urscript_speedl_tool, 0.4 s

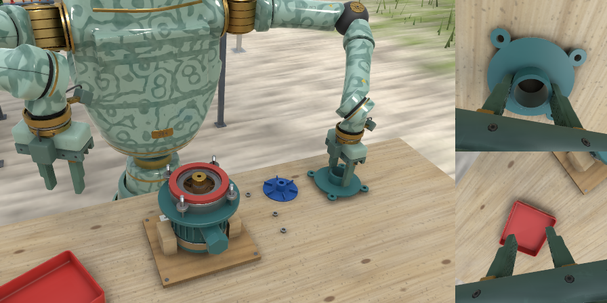R -268 477 554, -1 100 1, 99 1 -15, 42. L 326 690 867, 0 100 -1, 38 -1 -93, 52. Base. Camera 720, 2 58 81, 100 -4 0

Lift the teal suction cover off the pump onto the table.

speedl(in_tool([0.000, 0.000, 0.000, 0.00, 0.00, 0.00]), a=5) # right
rq_move(158) # right
speedl(in_tool([0.001, -0.001, 0.020, 0.00, 0.00, 0.00]), a=5) # left
rq_move(159) # left
set_base([0.000, 0.000, 0.000])
